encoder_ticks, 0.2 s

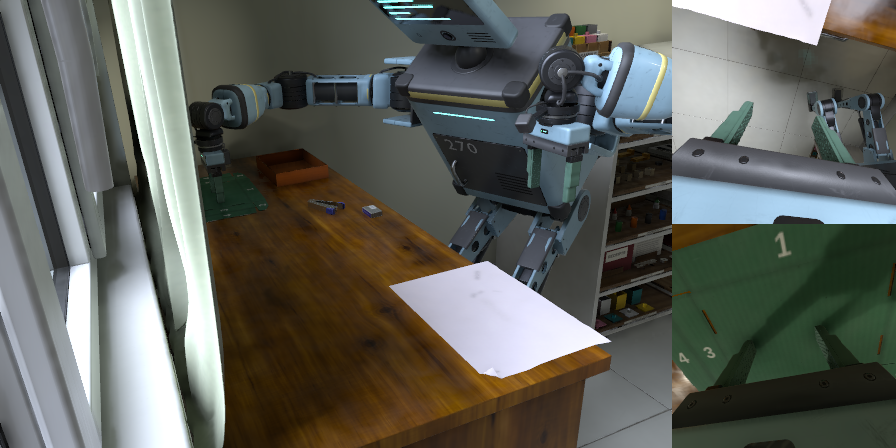R joints 131 62 -97 74 93 -88 34, 581 -501 14, 0 0 -100, -38 -92 0, 80. L joints 149 74 -88 131 110 -103 38, 377 322 142, 0 0 -100, -37 -93 0, 80. Torso joints 238. Base. Camera 1297 770 492, -61 -69 -38, -73 68 -6
3540,2755,947,2885,3104,1052,2430,80,3739,2890,1052,3544,3301,873,2485,80,238,0,0,2048

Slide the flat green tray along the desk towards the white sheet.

3531,2725,955,2904,3102,1054,2479,80,3738,2889,1052,3542,3301,873,2484,80,238,0,0,2048
